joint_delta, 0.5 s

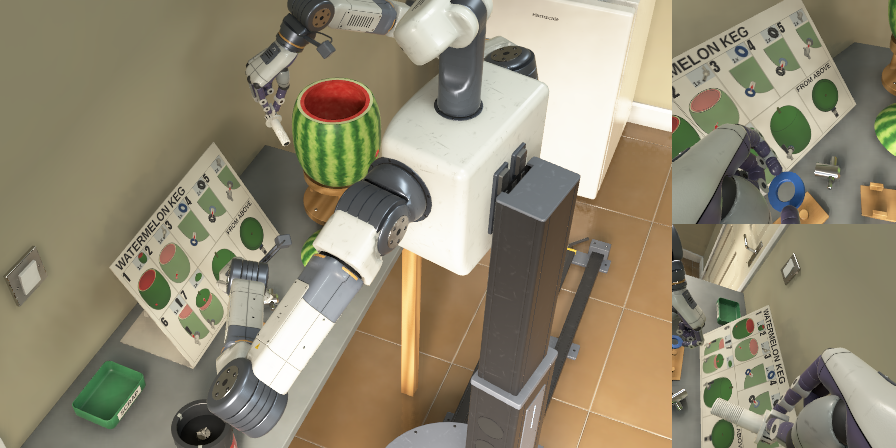R joints 75 30 -56 112 76 -82 10, 488 -8 463, 6 -1 -100, 43 90 2, 0, tips 16 37 124, 16 53 126, 6 45 63, -10 43 55, -22 42 50. L joints 1 67 -37 128 33 -40 55, 385 206 174, -6 -34 -94, -98 18 0, 20, tips 17 -22 107, 17 -70 108, 6 -44 67, -10 -42 60, -22 -40 54. Torso joints 920. Base. Camera -547 1064 1593, 45 -55 -70, -80 -60 -5

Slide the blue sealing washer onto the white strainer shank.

R499503502501502501498500t505517493i503485493m500499500r500499500l500500500 L502497499501499495500497t500499499i500503499m500500500r500500499l500500500 B523381577
